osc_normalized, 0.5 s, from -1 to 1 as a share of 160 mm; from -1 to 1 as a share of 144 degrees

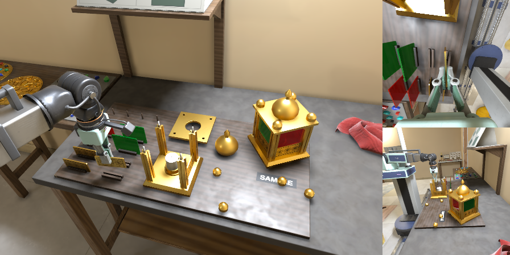R 219 539 97, 0 0 -100, 15 -99 0, 2. Camera 628 131 659, -26 70 -67, 95 30 -6

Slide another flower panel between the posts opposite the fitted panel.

[0.356, 0.148, 0.371, 0.000, 0.002, 0.293, 1.00]
